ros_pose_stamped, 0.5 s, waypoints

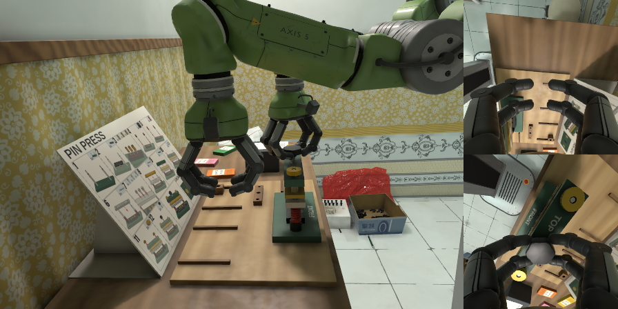R 373 0 162, 0 0 -100, 84 54 0, 22, tips 18 -20 129, 18 19 129, -18 17 129, -18 -17 129. L 487 255 196, 0 1 -100, 100 6 0, 20, tips 18 18 131, 18 -18 130, -18 -18 130, -18 18 130. Base. Camera 393 753 420, 14 -94 -31, -99 -12 -9
right_pose: {position: {x: 0.3728, y: 0.0001, z: 0.1623}, orientation: {x: -0.481, y: -0.877, z: 0.001, w: 0.001}}
right_gripper: {position: 0.0224}
right_thumb: {thumb_x: 0.0178, thumb_y: -0.0198, thumb_z: 0.1293}
right_index: {index_x: 0.0184, index_y: 0.0186, index_z: 0.1293}
right_middle: {middle_x: -0.0184, middle_y: 0.0170, middle_z: 0.1293}
right_ring: {ring_x: -0.0184, ring_y: -0.0174, ring_z: 0.1292}
left_pose: {position: {x: 0.4870, y: 0.2551, z: 0.1960}, orientation: {x: -0.684, y: -0.729, z: -0.002, w: 0.003}}
left_gripper: {position: 0.0201}
left_thumb: {thumb_x: 0.0182, thumb_y: 0.0180, thumb_z: 0.1307}
left_index: {index_x: 0.0184, index_y: -0.0181, index_z: 0.1304}
left_middle: {middle_x: -0.0184, middle_y: -0.0183, middle_z: 0.1301}
left_ring: {ring_x: -0.0184, ring_y: 0.0178, ring_z: 0.1304}
base: {forward: 0.0000, left: 0.0000, turn_left: 0.000}

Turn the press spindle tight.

right_pose: {position: {x: 0.3716, y: 0.0011, z: 0.1626}, orientation: {x: -0.888, y: -0.459, z: -0.001, w: -0.001}}
right_gripper: {position: 0.0078}
right_thumb: {thumb_x: 0.0181, thumb_y: -0.0113, thumb_z: 0.1249}
right_index: {index_x: 0.0184, index_y: 0.0051, index_z: 0.1222}
right_middle: {middle_x: -0.0184, middle_y: 0.0044, middle_z: 0.1231}
right_ring: {ring_x: -0.0184, ring_y: -0.0038, ring_z: 0.1222}
left_pose: {position: {x: 0.4869, y: 0.2554, z: 0.1960}, orientation: {x: -0.684, y: -0.729, z: -0.002, w: 0.003}}
left_thumb: {thumb_x: 0.0182, thumb_y: 0.0180, thumb_z: 0.1304}
left_index: {index_x: 0.0184, index_y: -0.0176, index_z: 0.1305}
left_middle: {middle_x: -0.0184, middle_y: -0.0185, middle_z: 0.1302}
left_ring: {ring_x: -0.0184, ring_y: 0.0185, ring_z: 0.1306}
base: {forward: 0.0001, left: 0.0001, turn_left: 0.000}
